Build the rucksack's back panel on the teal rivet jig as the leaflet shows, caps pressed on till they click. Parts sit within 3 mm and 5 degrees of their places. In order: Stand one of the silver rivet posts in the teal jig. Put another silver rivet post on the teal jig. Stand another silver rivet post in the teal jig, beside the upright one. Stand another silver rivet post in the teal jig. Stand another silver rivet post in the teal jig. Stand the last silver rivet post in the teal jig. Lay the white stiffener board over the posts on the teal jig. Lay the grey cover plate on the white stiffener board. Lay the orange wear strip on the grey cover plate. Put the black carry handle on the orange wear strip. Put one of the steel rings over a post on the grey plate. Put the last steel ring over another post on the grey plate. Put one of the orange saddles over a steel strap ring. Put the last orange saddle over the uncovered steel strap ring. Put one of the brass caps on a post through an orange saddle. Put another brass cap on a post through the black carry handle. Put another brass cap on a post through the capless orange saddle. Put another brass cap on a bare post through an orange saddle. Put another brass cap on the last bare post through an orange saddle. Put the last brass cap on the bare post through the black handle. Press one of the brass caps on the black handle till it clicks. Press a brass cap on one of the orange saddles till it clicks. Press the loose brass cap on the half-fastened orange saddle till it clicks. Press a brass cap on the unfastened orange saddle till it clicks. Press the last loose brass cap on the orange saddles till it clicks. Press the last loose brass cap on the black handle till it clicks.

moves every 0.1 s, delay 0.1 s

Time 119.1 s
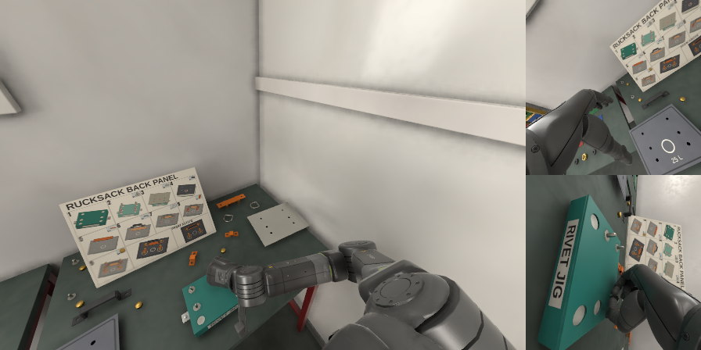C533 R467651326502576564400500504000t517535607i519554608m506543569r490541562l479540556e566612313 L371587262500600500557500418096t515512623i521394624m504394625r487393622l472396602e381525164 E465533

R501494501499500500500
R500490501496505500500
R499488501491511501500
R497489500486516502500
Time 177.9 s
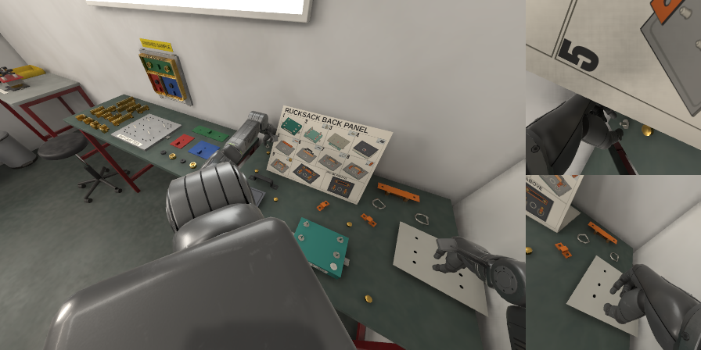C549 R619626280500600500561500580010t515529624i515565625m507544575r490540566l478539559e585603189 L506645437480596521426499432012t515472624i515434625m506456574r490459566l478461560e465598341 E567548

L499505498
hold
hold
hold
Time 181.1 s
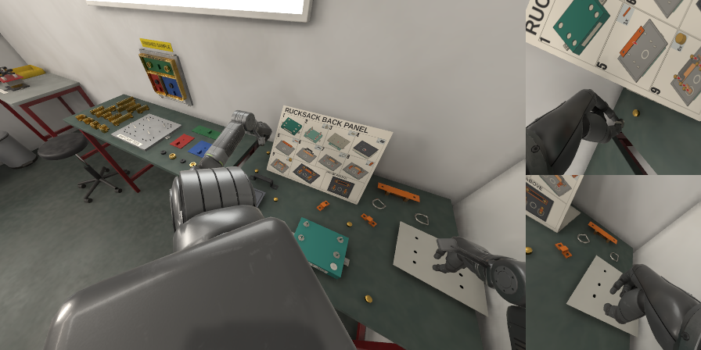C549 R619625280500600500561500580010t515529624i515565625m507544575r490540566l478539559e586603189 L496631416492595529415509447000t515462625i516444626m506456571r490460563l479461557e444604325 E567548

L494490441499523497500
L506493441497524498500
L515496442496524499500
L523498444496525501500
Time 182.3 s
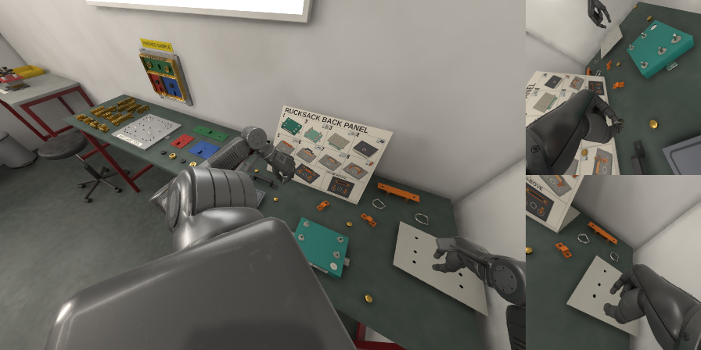C548 R619625281500600500561500580010t515529624i515565625m507544575r490540566l478540559e586603189 L523629353510598516409502542000t515462625i516444626m506456571r490460563l479461557e436603319 E567548

L536501450500525503500e521498523
L534500451501526502500e524498524
L533499449501527501500
L532499449502528499500
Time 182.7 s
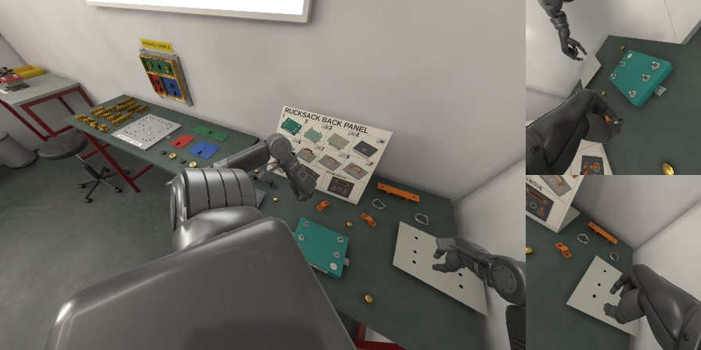C548 R619626281500600500561500580010t515529624i515565625m507544575r490540566l478540559e585603189 L537630333511598513430498571000t515462625i516444626m506456571r490460563l479461557e445602328 E567548

L531499447502529498500
L528498447502529497500e541507513
L526498446501529497500e544513507
L524499445501530496500e546516501
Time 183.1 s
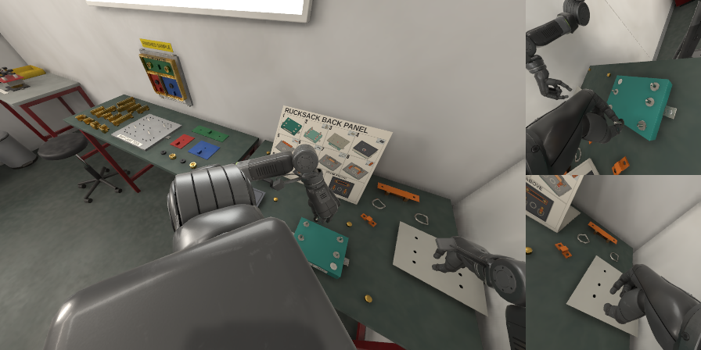C548 R619626281500600500561500580010t515529624i515565625m507544575r490540566l478540559e585603189 L548630311519598510464497593000t515462625i516444626m506456571r490460563l479461557e461605335 E567548

L520501445500530495500e545516496
L515502445499529495500e539516490
L509505448499526495500e532515487
L501507459499519496500
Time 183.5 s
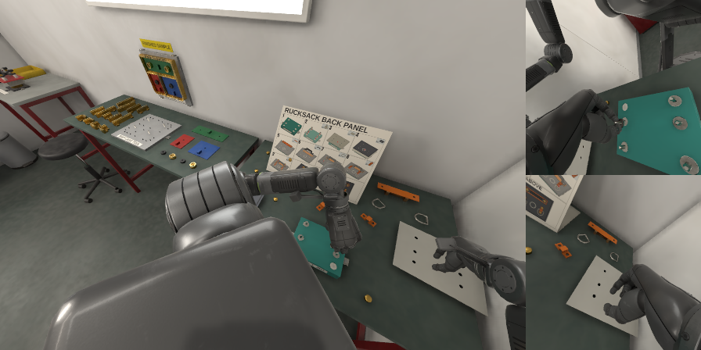C548 R619626281500600500561500580010t515529624i515565625m507544575r490540566l478540559e585603189 L555632289527596501503498600000t515462625i516444626m506456571r490460563l479461557e477611332 E567548

L495509473499511498500
L494505486499504499500
hold
hold
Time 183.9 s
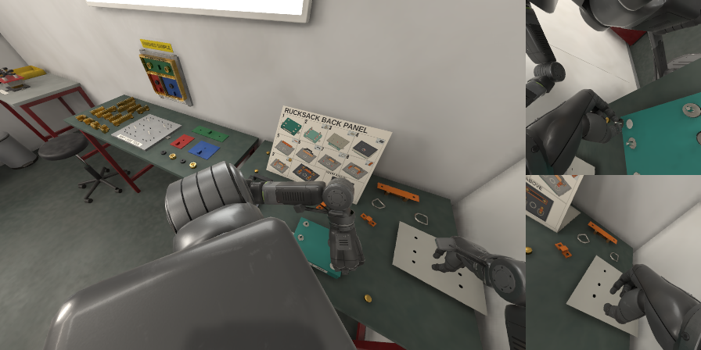C548 R619626281500600500561500580010t515529624i515565625m507544575r490540566l478539559e585603190 L553634282529596498513499599000t515462625i516444626m506456571r490460563l479461557e478613329 E567548

hold
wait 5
L500500499
hold
hold
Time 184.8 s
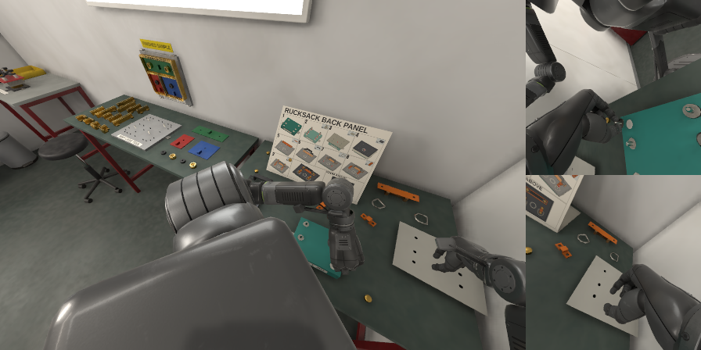C548 R619626281500600500561500580010t515529624i515565625m507544575r490540566l478539559e585603190 L553634283529596497512499599000t515462625i516444626m506456571r490460563l479461557e478613329 E567548

hold
L499503500499500502500
L499507501497500505500
L499510501
L500510500
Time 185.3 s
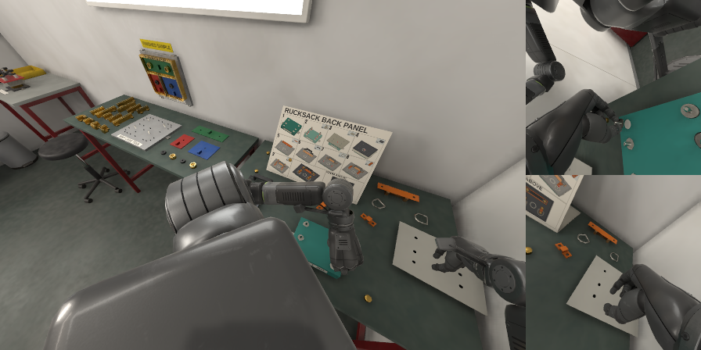C548 R619626281500600500561500580010t515529624i515565625m507544575r490540566l478539559e585603190 L553636283526596496512501599000t515462625i516444626m506456571r490460563l479461557e478613329 E567548

L500509499
L500507499
L500505499
L499503499
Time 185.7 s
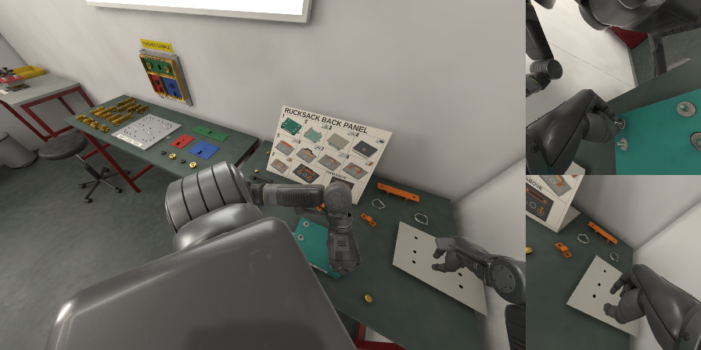C548 R619626281500600500561500580010t515529624i515565625m507544575r490540566l478540559e585603190 L553640283525597495513502599000t515462625i516444626m506456571r490460563l479461557e477614328 E567548

L499501499
hold
L500500499
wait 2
L500500499
L501500498
L502500498
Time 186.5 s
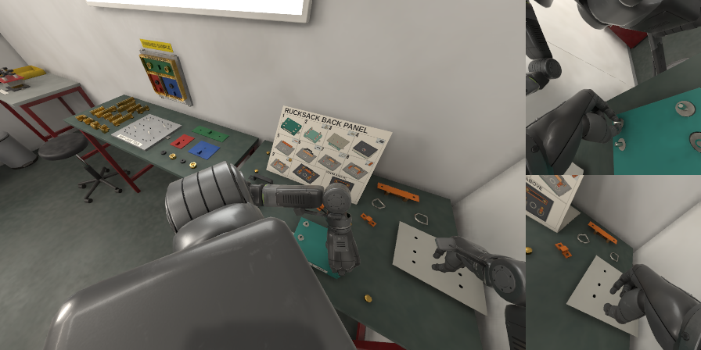C548 R619626281500600500561500580010t515529624i515565625m507544575r490540566l478540559e585603190 L553641283525597495512502599000t515462625i516444626m506456571r490460563l479461557e477614328 E567548

L502500498
hold
hold
L500500499
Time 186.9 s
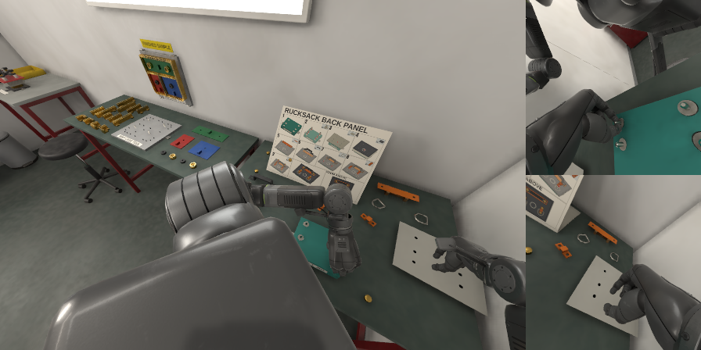C548 R619626281500600500561500580010t515529624i515565625m507544575r490540566l478540559e585603190 L554641283525597495512502599000t515462625i516444626m506456571r490460563l479461557e478614328 E567548

hold
hold
L500499499t500498499i500502499
Lt501500500i500501500
L500498499t500501500i500499500
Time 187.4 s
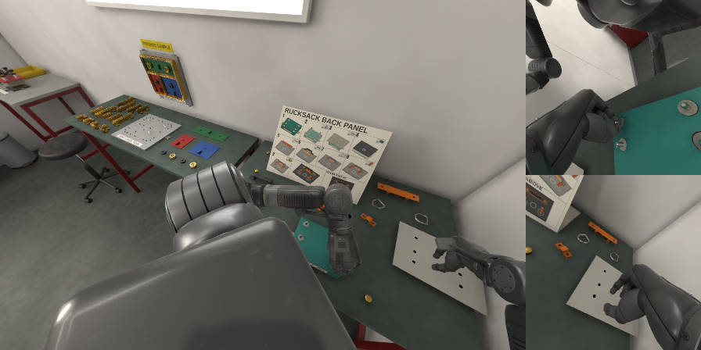C548 R619626281500600500561500580010t515529624i515565625m507544575r490540566l478539559e585603190 L554641283525597495512502599000t515463625i516443626m506456571r490460563l479461557e478614328 E567548

Lt500502500i500498500
L500497499t500502500i500497500
L500497499t500503500i500497500
L499495499t500507500i499494500m500500501r500500501l500500501
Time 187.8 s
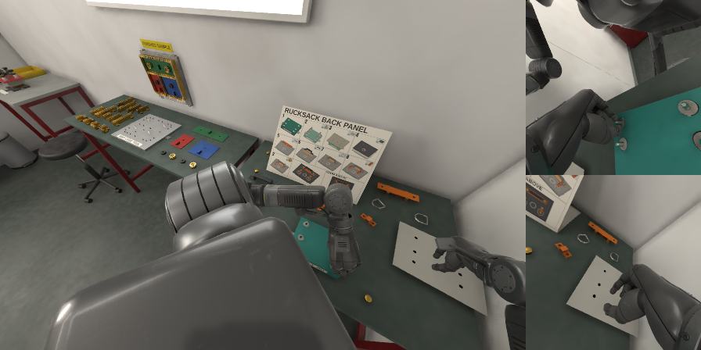C548 R619626281500600500561500580010t515529624i515565625m507544575r490540566l478540559e585603190 L554640283525597495512502599002t515465625i516441626m506456571r490460563l479461557e478614328 E567548

L499495499t500506500m500500502r500500502l500500502
L500496499t500504500
Lm500500502r500500502l500500502
hold
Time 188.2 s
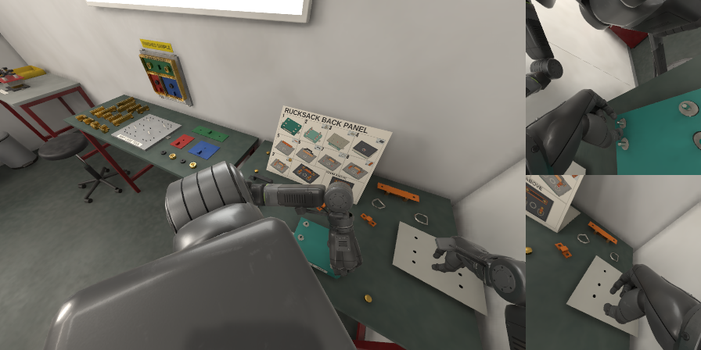C548 R619626281500600500561500580010t515529624i515565625m507544575r490540566l478539559e585603190 L554639283525597495512502599010t515471625i515436626m507456573r490460565l479461559e478614329 E567548

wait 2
L499498499m500501501
L499494499
L499489499
L500486499
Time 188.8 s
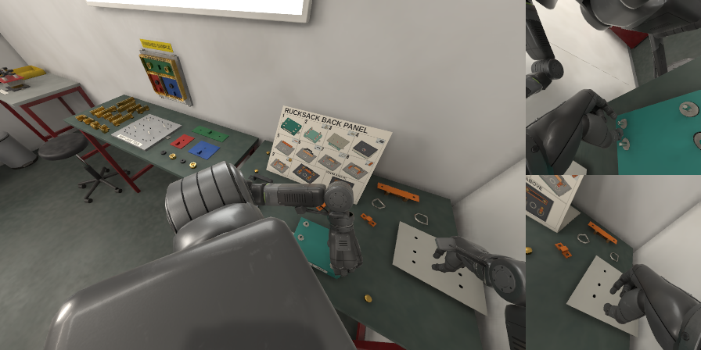C548 R619626281500600500561500580010t515529624i515565625m507544575r490540566l478539559e585603190 L554637283525597495512502599010t515471625i515436626m507457575r490460565l479461559e479613329 E567548

L500485499
L500486498
L500489498
L500493499
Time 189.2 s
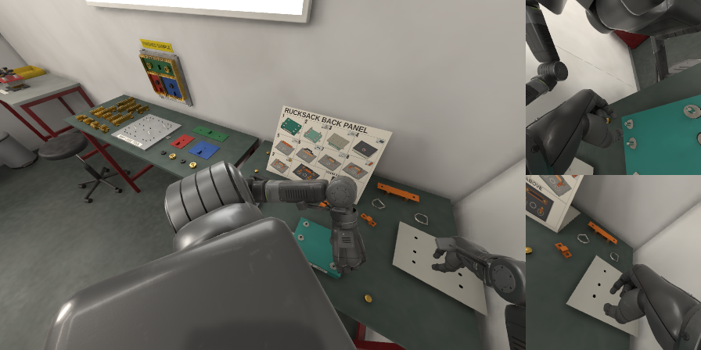C548 R619626281500600500561500580010t515529624i515565625m507544575r490540566l478539559e585603190 L554632283525597495512502599010t515471625i515436626m507457575r490460565l479461559e481612330 E567548

Le502502498
L499499499
hold
hold
